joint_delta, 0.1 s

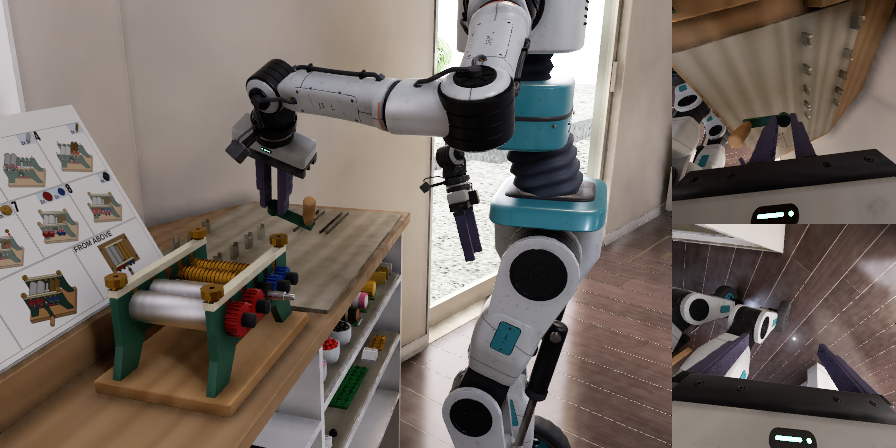R joints 55 57 -124 104 -111 40 -129, 163 -278 615, -30 15 -94, 4 -99 -17, 128. L joints -19 65 16 112 92 -70 97, 402 348 891, 30 -49 -82, 95 5 32, 23. Torso joints 387. Base. Camera -109 1269 1175, 38 -88 -30, -92 -39 -2

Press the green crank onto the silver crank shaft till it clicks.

R500500500500499500500500 L366394665504537467376477
